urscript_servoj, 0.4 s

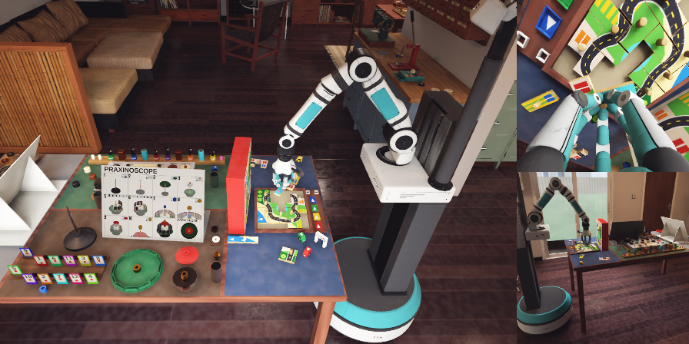R joints 4 31 117 0 32 7, 523 -31 863, 0 0 -100, 98 -20 0, 6, tips 0 -11 147, 11 -4 146, 7 9 147, -6 9 147, -10 -4 146. Torso joints 689. Base. Camera 680 1213 1880, -3 -80 -60, -100 2 2
servoj([0.0686, 0.5417, 2.0445, 0.0006, 0.5512, 0.1305])
rq_move(245)
set_thumb([0.000, -0.011, 0.147])
set_index([0.011, -0.004, 0.146])
set_middle([0.007, 0.009, 0.147])
set_ring([-0.006, 0.009, 0.147])
set_little([-0.010, -0.004, 0.146])
set_torso([0.689])
set_base([0.000, 0.000, 0.0000])

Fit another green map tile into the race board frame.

servoj([-0.0520, 0.6105, 2.0173, 0.0019, 0.5102, -0.2551])
rq_move(255)
set_thumb([0.000, 0.003, 0.139])
set_index([-0.006, 0.002, 0.135])
set_middle([-0.005, -0.007, 0.135])
set_ring([0.005, -0.007, 0.135])
set_little([0.006, 0.002, 0.135])
set_base([0.000, 0.000, 0.0002])
